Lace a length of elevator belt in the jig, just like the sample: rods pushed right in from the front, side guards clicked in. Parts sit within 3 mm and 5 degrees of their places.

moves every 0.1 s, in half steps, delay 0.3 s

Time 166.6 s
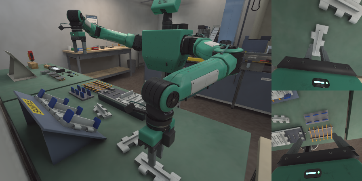C522 R409528488500600500426500567110e414493579 L515588326500600500567500574026e589523383

L500496504
hold
L502498504
hold
L502498502
hold
L502504502
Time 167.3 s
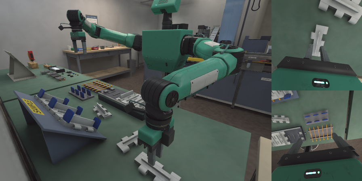C522 R409528488500600500426500567110e414493579 L515588326500600500567500574026e589523383

L502514502
L504526502
L504536502
L504536504
L502528504
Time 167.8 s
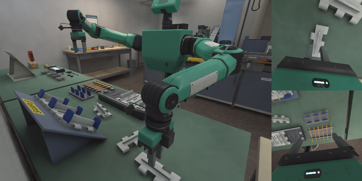C522 R409528488500600500426500567110e414493579 L515591326500600500567500574026e589525383

L502516502
hold
L502498502
L502498502498500502474
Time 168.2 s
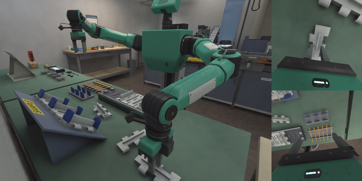C522 R409528488500600500426500567110e414493579 L515598326500600500567500574026e589528384

L502498502
L502498502500500500500
hold
hold
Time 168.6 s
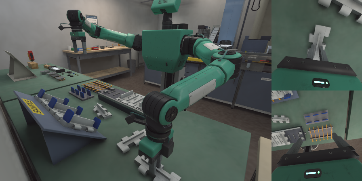C522 R409528488500600500426500567110e414493579 L516598326500600499567501574006e589528384

hold
L502476502
L502450502
L500416508500496500500
L496394522500492500500
